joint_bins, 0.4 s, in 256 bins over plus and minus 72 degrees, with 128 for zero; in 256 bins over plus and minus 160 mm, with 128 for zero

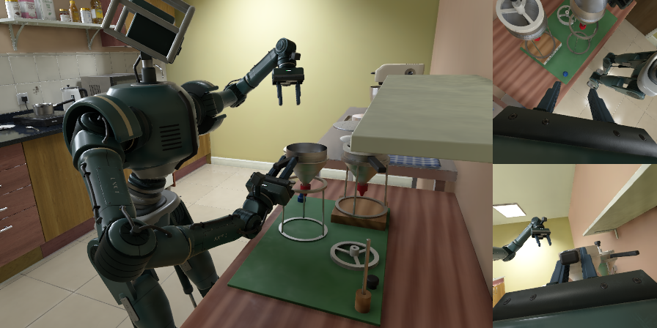R joints 58 37 -92 108 58 41 1, 412 52 256, 23 84 50, 97 -26 0, 20. L joints 104 98 -66 108 124 -107 -40, 303 415 363, 21 -43 -88, -90 -45 0, 52. Torso joints 407. Base. Camera 669 -773 533, -40 86 -31, 91 41 -3

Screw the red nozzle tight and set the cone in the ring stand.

124 125 125 121 122 134 131 1 128 128 128 128 128 128 128 121 128 128 128 128
